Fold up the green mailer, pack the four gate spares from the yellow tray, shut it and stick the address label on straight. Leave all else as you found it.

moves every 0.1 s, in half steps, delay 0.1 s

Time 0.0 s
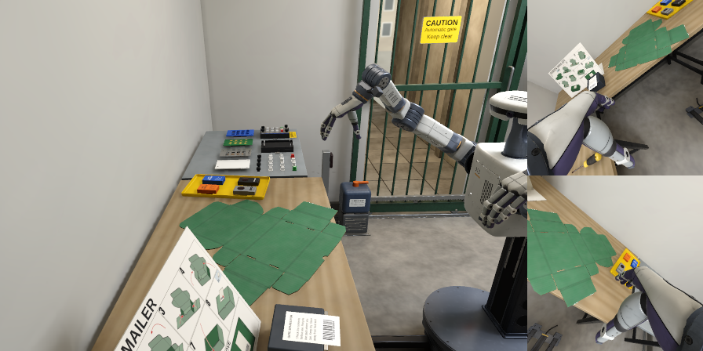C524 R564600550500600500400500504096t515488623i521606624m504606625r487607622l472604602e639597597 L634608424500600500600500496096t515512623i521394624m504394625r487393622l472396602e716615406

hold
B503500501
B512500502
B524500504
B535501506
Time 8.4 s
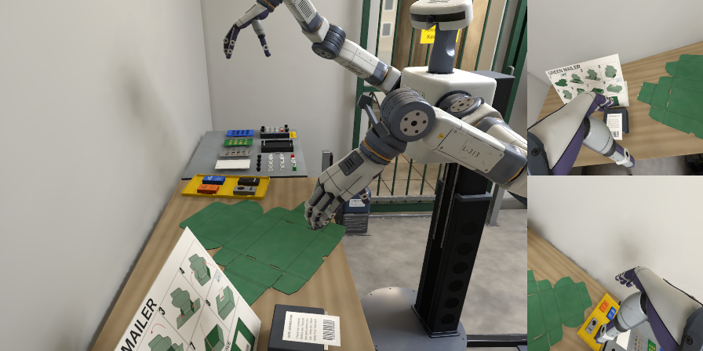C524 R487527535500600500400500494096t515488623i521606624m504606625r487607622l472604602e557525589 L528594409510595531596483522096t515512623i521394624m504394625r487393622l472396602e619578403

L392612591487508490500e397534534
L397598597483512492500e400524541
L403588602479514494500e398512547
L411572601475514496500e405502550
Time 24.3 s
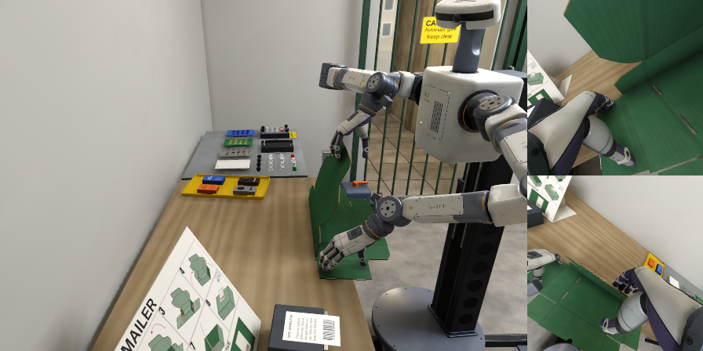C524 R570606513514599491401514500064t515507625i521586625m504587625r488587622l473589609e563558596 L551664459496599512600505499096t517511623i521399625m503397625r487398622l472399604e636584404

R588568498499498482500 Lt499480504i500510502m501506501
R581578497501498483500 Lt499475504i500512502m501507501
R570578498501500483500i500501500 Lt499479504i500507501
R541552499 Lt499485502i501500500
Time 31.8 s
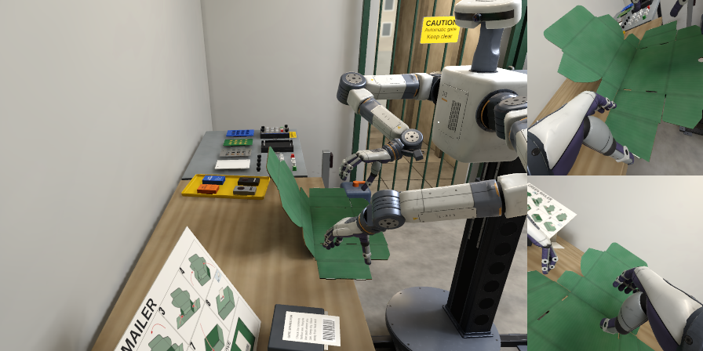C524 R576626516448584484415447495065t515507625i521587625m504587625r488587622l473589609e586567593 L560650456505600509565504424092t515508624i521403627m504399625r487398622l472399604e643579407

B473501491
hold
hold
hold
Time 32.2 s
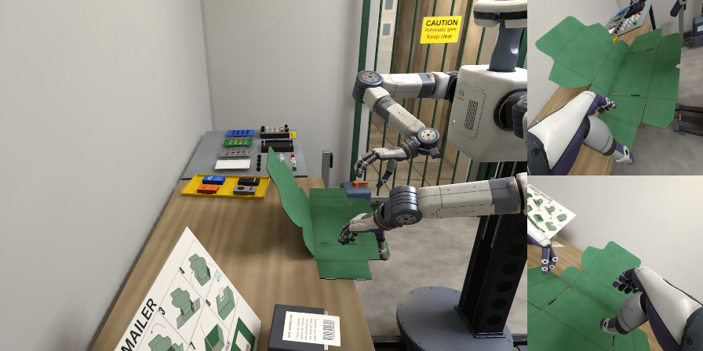C524 R582627518448584485415447497065t515507625i521587625m504587625r488587622l473589609e594567594 L565650458505600508564503423092t515508624i521403627m504399625r487398622l472399604e648579407

hold
hold
hold
hold
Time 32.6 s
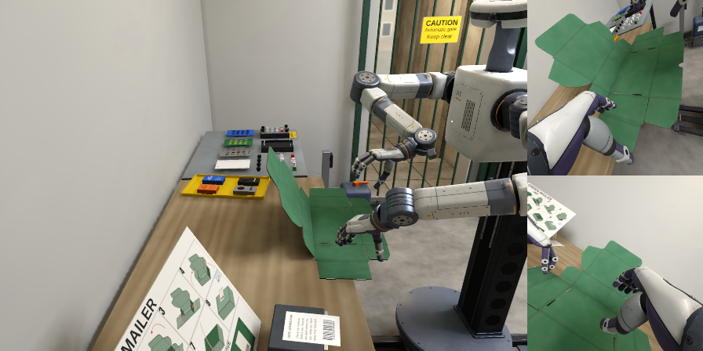C524 R581627518448584485415447496065t515507625i521587625m504587625r488587622l473589609e593567594 L564650458505600509564503423092t515508624i521403627m504399625r487398622l472399604e648579407

hold
hold
hold
hold
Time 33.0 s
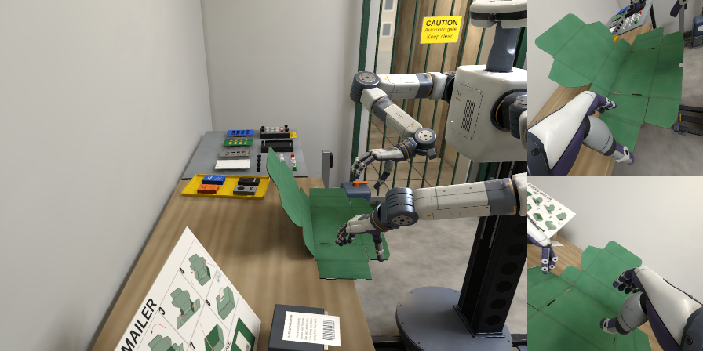C524 R581627518448584485415447497065t515507625i521587625m504587625r488587622l473589609e593567594 L564650458505600509564503423092t515508624i521403627m504399625r487398622l472399604e648579407

R529540492496494515500e503558480 L492502539500516500500e499500502
R556582483493488532500e512630469 L481508579499532502500e438518528
R573608478489484540500e527674468 L473510603497542500500e418522543
R572610480488482541500e546678480 L471510606497544500500e415522551
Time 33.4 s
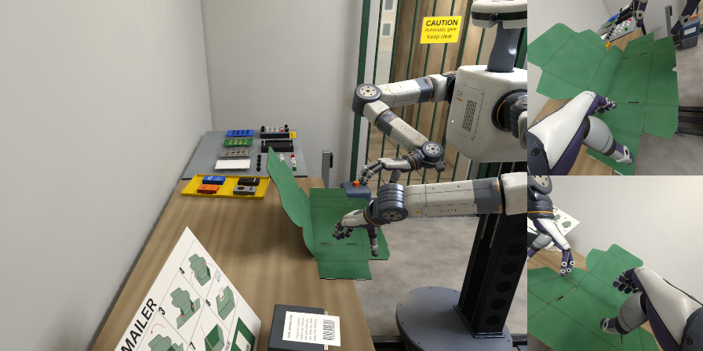C524 R589639515436574479425434494065t515507625i521587625m504587625r488587622l473589609e596588590 L561651470506600507550503413092t515508624i521403627m504399625r487398622l472399604e639582412

R576610481489482540500e563670491 L475508604499544502500e419522556
R577608479489484540500e578660500 L479508602499542502500e419522561
R566604480489486537500e586640506 L477506601499542502500e422518568
R552606485491486531500e590622514 L477512598499540502500
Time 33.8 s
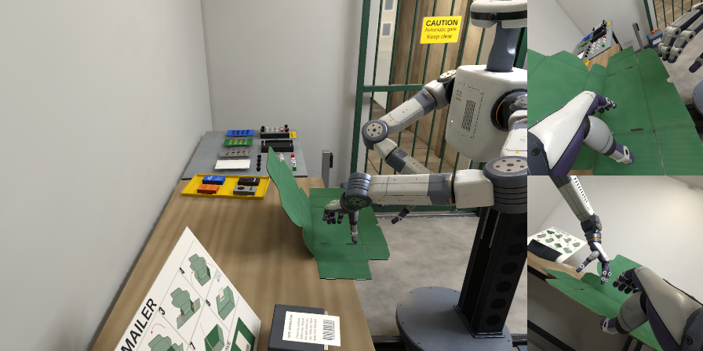C524 R603660510422552466447415492065t515507625i521587625m504587625r488587622l473589609e610620589 L556653491507600504522502402092t515508624i521403627m504399625r487398622l472399604e622586424

R527604491494490521500e587600525 L480534581499532502500
R505600496497494510500e582582528 L486558557500522500500
R488594499e574566525 L495562529500512500500
R476584502e564550519 L498548509
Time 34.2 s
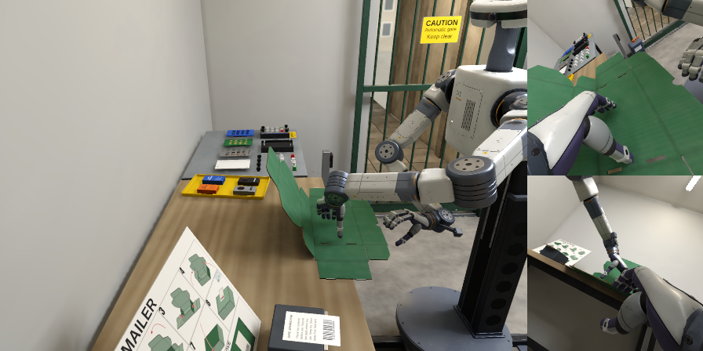C524 R606680509418543461456410492065t515507625i521587625m504587625r488587622l473589609e627638593 L553662504507600502504502400092t515508624i521403627m504399625r487398622l472399604e613592436

R459548501e540528521 L500524500
R448512505501500498500e517512531
R459472504501500496500e504504544 L501514498t499499500
R482448504502500494500e493496548 Lt500499500m500499501
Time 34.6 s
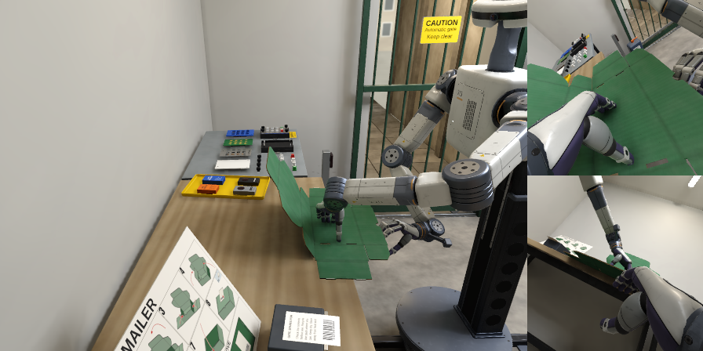C524 R598684510419544462455411492065t515507625i521587625m504587625r488587622l473589609e633642599 L553664504506600503504503400093t515509624i521403627m504399624r487398622l472399604e613593437

R497434500503498492500
R497432500505498491500 Lm499499502
R489434501504498488500 Lt500498501m499499502
R480434502505498486500r500505499 Lm499498502
